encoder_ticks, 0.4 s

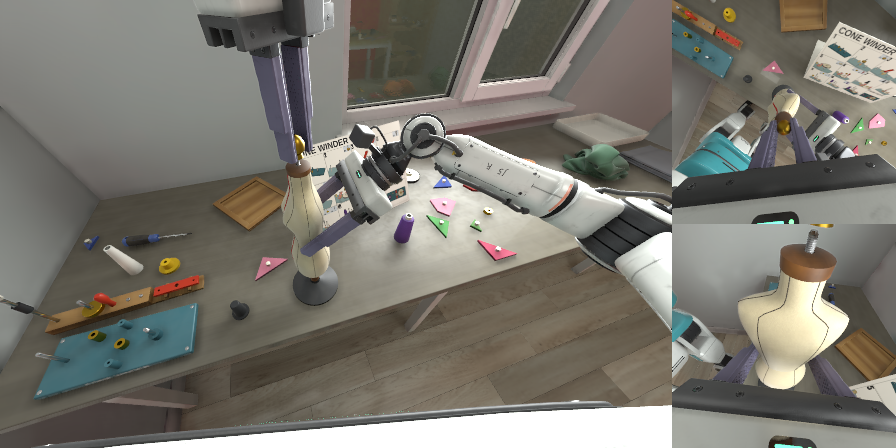R joints 69 35 -68 99 -72 64 -45, 433 37 1011, -13 75 -64, 99 17 0, 86. L joints 123 14 -92 79 -59 102 122, 434 32 1190, 0 -1 -100, 81 -59 0, 24. Torso joints 385. Base. Camera 148 -5 1351, 66 -4 -75, -6 -100 0
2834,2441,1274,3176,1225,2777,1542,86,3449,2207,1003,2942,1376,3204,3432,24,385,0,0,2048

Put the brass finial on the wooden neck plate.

2835,2441,1274,3176,1225,2777,1542,76,3441,2212,998,2957,1371,3192,3437,0,385,0,0,2048
